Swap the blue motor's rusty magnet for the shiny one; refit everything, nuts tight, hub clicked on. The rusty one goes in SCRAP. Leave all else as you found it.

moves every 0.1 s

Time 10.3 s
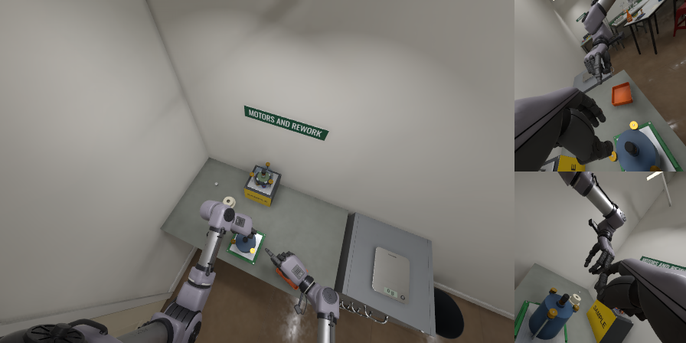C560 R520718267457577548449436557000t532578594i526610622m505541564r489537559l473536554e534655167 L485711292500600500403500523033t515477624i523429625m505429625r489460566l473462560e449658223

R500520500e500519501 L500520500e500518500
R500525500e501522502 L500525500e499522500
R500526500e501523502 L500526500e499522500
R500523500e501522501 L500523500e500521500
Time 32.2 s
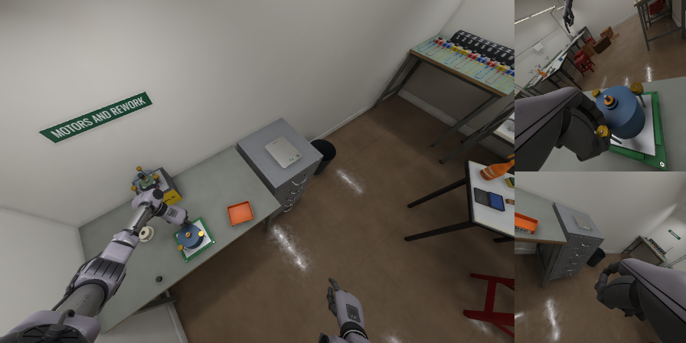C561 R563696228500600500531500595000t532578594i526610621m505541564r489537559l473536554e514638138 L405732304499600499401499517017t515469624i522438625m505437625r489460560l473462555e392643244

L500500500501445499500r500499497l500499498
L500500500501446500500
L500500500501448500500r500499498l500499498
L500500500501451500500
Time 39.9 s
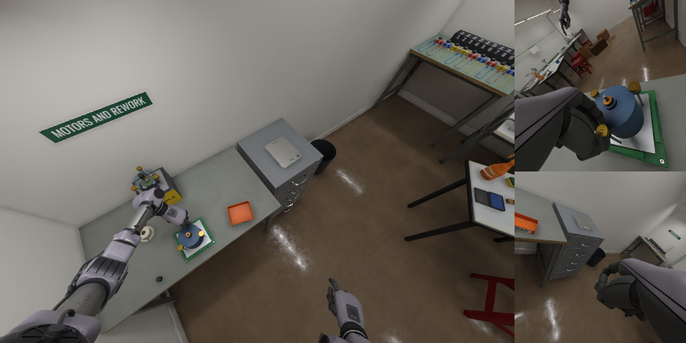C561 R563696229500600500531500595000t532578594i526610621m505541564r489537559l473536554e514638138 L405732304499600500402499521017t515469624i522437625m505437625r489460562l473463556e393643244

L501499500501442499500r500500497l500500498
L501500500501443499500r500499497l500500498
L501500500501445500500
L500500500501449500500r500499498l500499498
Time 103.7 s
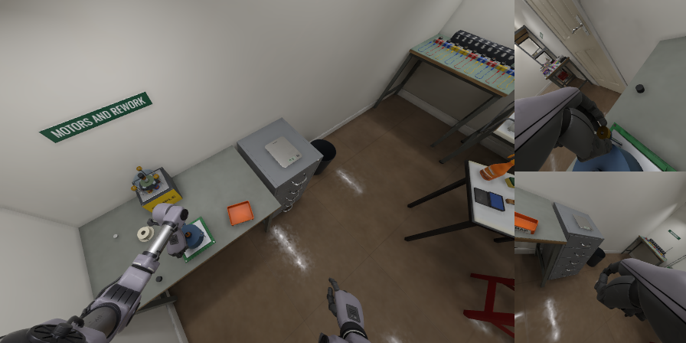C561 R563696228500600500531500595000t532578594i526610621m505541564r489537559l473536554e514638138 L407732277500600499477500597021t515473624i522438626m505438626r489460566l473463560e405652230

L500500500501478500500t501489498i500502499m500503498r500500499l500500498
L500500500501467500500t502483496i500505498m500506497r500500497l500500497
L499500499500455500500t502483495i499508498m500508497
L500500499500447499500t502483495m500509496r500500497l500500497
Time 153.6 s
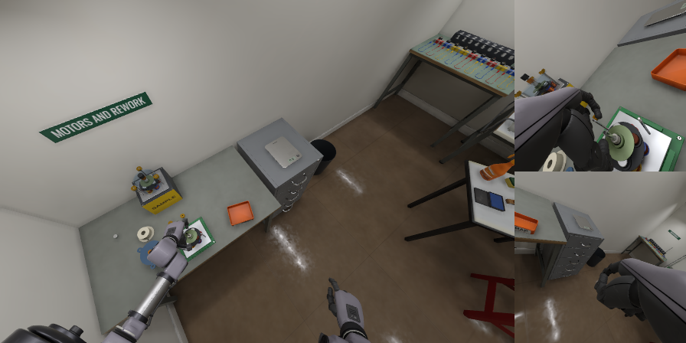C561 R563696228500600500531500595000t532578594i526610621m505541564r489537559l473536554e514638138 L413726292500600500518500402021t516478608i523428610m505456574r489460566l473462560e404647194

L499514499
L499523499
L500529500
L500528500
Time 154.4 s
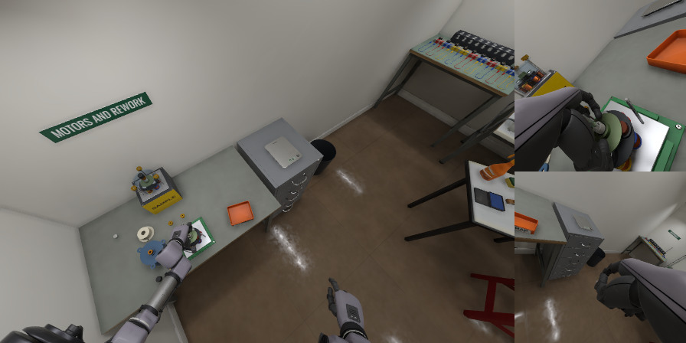C561 R563696229500600500531500595000t532578594i526610621m505541564r489537559l473536554e513638138 L413743292500600500518500402021t516479608i523428610m505456574r489460566l473462560e410651199

hold
hold
Lt500498500i500502500
Lt500495500i500505500
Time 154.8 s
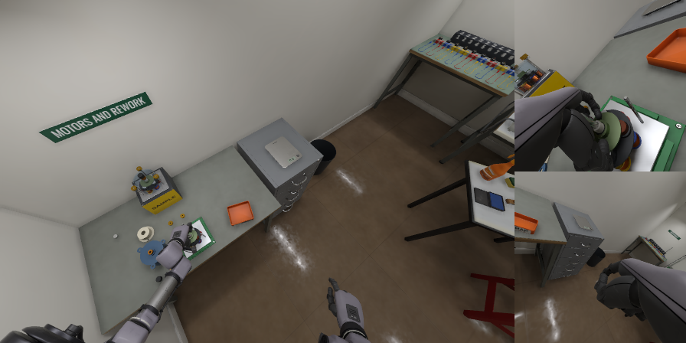C561 R563696229500600500531500595000t532578594i526610621m505541564r489537559l473536554e514638138 L413743292500600500518500402020t516478608i523429610m505456574r489460566l473462560e410652200

hold
Li500505500
Li500505500
Lt500504500i500505500
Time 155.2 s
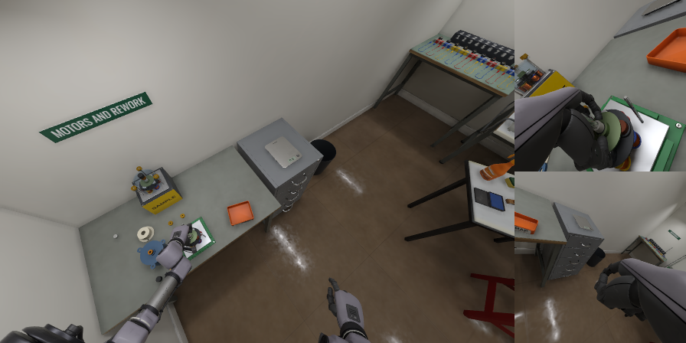C561 R563696229500600500531500595000t532578594i526610621m505541564r489537559l473536554e514638138 L413743291500600500518500402013t516474608i523435609m505456574r489460566l473462560e410652200

Lt500501500i500501500
Lt500497499i500502499m500500498r500500498l500500499
Lt501494498i500504497m500500497r500500497l500500497
Lm500500497r500500497
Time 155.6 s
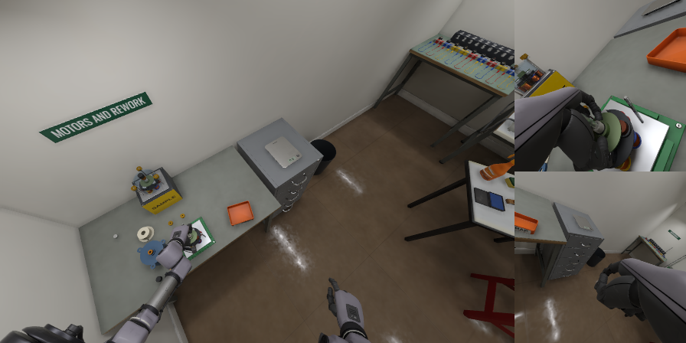C561 R563696228500600500531500595000t532578594i526610621m505541564r489537559l473536554e513638138 L413743291500600500518500402012t516474608i522437609m505456572r489460564l473462558e410652200

Lt500494499i499507498m500500497r500500497l500500497
Lm500500497r500500497l500500498
Lm500500497r500500497l500500498
Lt501494498m500500497r500500497l500500498
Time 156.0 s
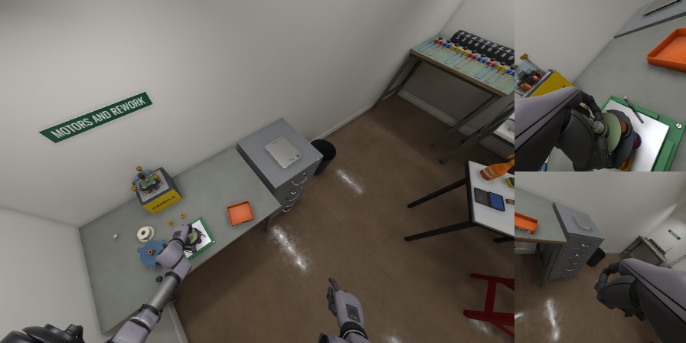C561 R563696229500600500531500595000t532578594i526610621m505541564r489537559l473536554e514638138 L413743292500600500518500402012t515474608i522437610m505456569r489460560l473462555e410652200

L500499500m500500497r500499497l500499498
L500495500
L500491500m500500497r500499498l500499498
L500487500
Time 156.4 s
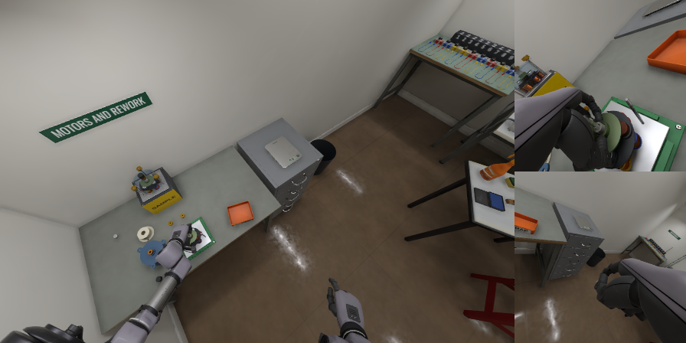C561 R563696228500600500531500595000t532578594i526610621m505541564r489537559l473536554e513638138 L413741292500600500518500402012t515473608i522437610m505456565r488458557l473461553e409651199

L500486500
L500483500i499507496m500499498r500499499l500499499
L500482500
L500478500
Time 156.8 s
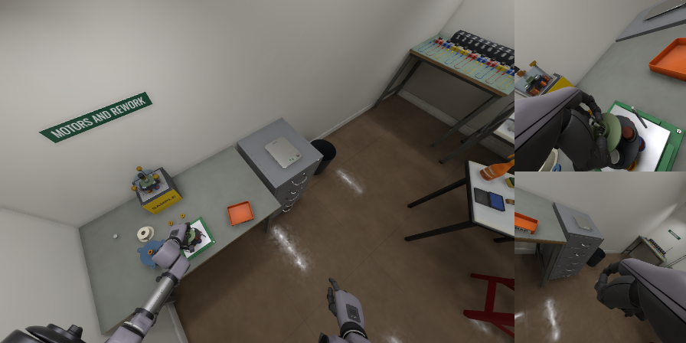C561 R563696229500600500531500595000t532578594i526610621m505541564r489537559l473536554e514638138 L413736291500600500518500402012t515473608i522437610m505456563r488458556l472461551e407649196

L500475500
L500477500
L500484500
L500491500
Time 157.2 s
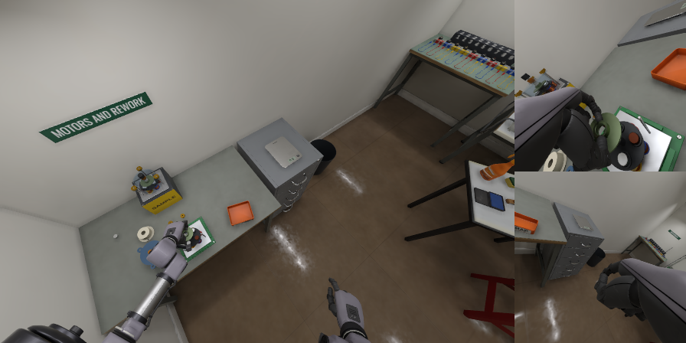C561 R563696228500600500531500595000t532578594i526610621m505541564r489537559l473536554e514638138 L413726291500600500518500402012t515473608i522437610m505455562r488457556l472460551e403647193

L500497500
hold
hold
L504495505500499500500
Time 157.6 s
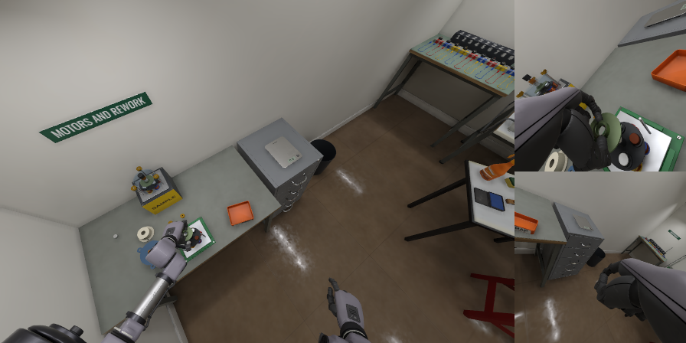C561 R563696228500600500531500595000t532578594i526610621m505541564r489537559l473536554e514638138 L413725291500600500518500402012t515473608i522437610m505455562r488457556l472460551e403647193

L509490511500498500500
L519490522500497500500
L529493531500497500500
L538496540500496500500
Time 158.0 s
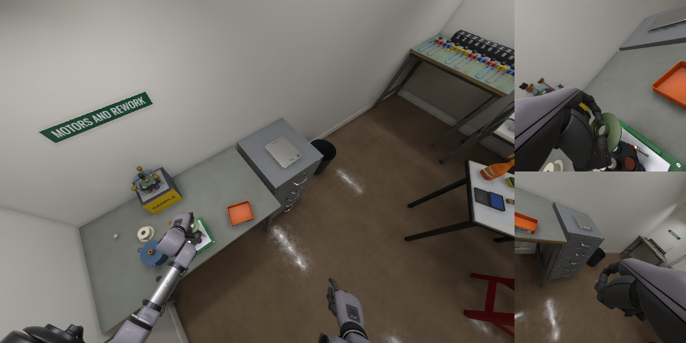C561 R562696228500600500531500595000t532578594i526610621m505541564r489537559l473536554e513638138 L420722299500600500521500402012t515473608i522437610m505455562r488457556l472460551e411651198

L540500543500495500500
L540510544500495500500
L537522540500495500500
L528538530500494500500
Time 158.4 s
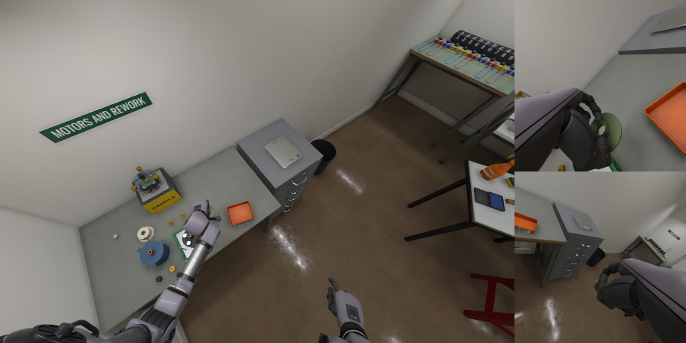C561 R563696229500600500531500595000t532578594i526610621m505541564r489537559l473536554e513638138 L438728319500600500529499404012t515473608i522437610m505455562r488457556l472460551e430658215

L517551518500494500500
L506556507501495500500
L501554502501496500500
L499543499501497500500
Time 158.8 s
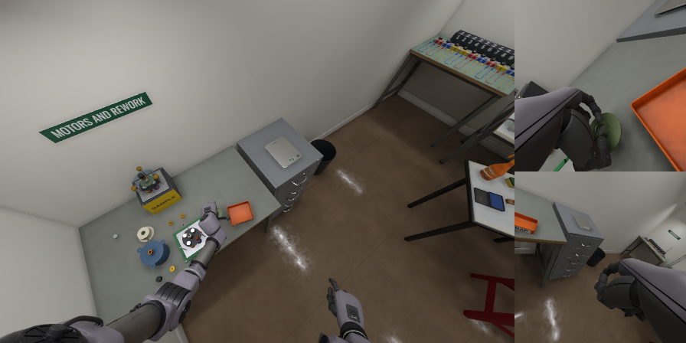C561 R563696228500600500531500595000t532578594i526610621m505541564r489537559l473536554e513638138 L441750322500600500536500407012t515473608i522437610m505455562r488457556l472460551e438657231

L498530499500498500500
L498520499
L499513499
L499507499
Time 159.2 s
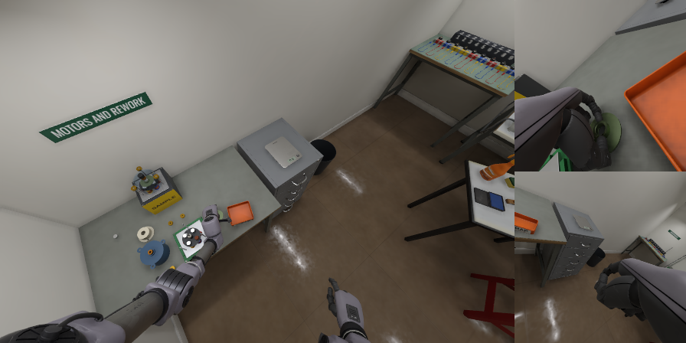C561 R563696228500600500531500595000t532578594i526610621m505541564r489537559l473536554e513638138 L441757322500600500537500407012t515473608i522437610m505455562r488457556l472460551e439656239

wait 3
Lt501496499i499505498
Lt501499499i500502499
Lt500501500i500499500
hold
Lt500501500i500499500
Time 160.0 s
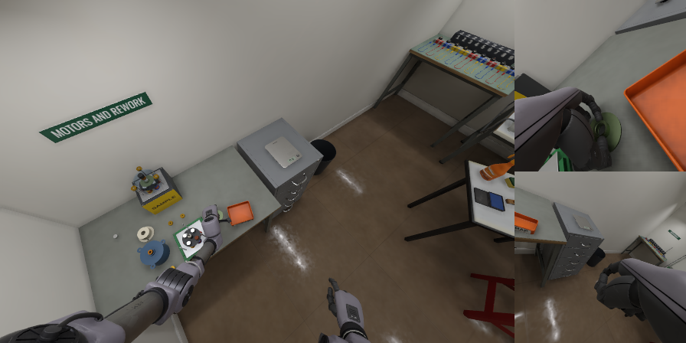C561 R563696229500600500531500595000t532578594i526610621m505541564r489537559l473536554e514638138 L441758322500600500537500407014t515475608i522435610m505455562r488457556l472460551e438656240

Lt500501500i500499500
Lt500504500i500497500
Lt500506500i501493500m500501503r500501503l500501502
Lt500504500i501492500m500501506r500502506l500501504
Lr500503507l501502505
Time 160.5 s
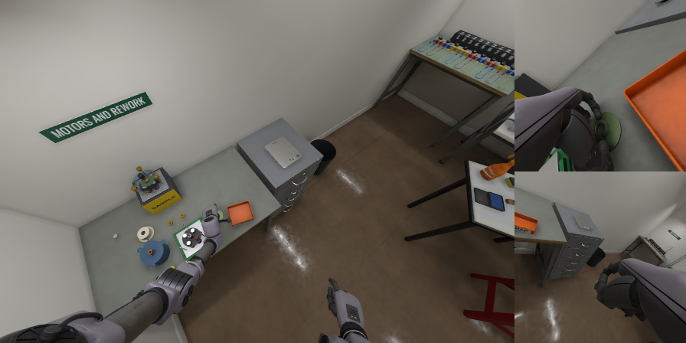C561 R563696228500600500531500595000t532578594i526610621m505541564r489537559l473536554e513638138 L441758322500600500537500407023t515480608i523428609m505456567r489459560l473461554e438656240

Lt500499500i500496500m500500506r500501506l500501505
Lt500498500m500500506r500500504l500501504
Lm500500505
Li500500501
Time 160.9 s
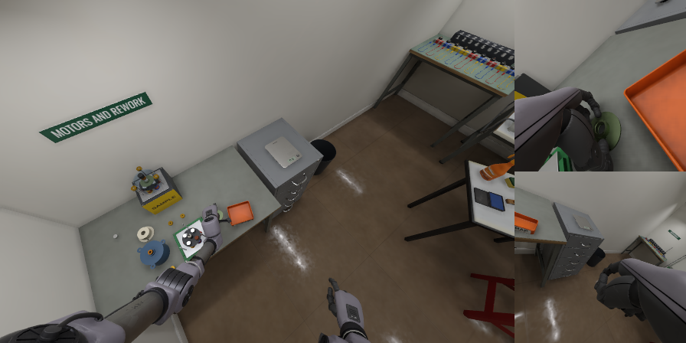C561 R563696228500600500531500595000t532578594i526610621m505541564r489537559l473536554e513638138 L441758322500600500537500407022t515479608i523426609m505457573r489460565l473463559e438656240

L500498500i500501501r500500501l500500501
L500493500i500502501
L500486500i500502500
L500478500
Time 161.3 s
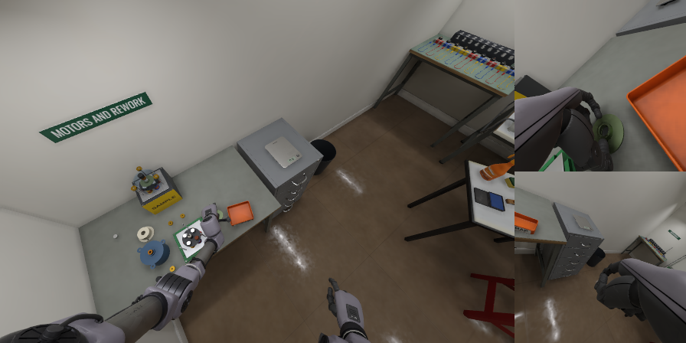C561 R563696228500600500531500595000t532578594i526610621m505541564r489537559l473536554e513638138 L441754322500600500537500407021t515478608i523428610m505456574r489460566l473463560e438656237

L501472500i500501499
L501474500i500501500
L500480500
L499490500
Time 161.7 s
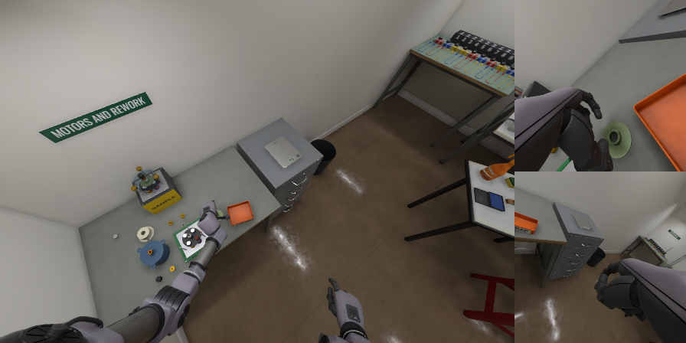C561 R563696229500600500531500595000t532578594i526610621m505541564r489537559l473536554e514638138 L441744322500600500537500407020t515478608i523429610m505456574r489460566l473463560e437658229

hold
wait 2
Lt500502504i500496505m500500505
Lt500511512i501486513m500496522
Lt500524515i502474514m500473543
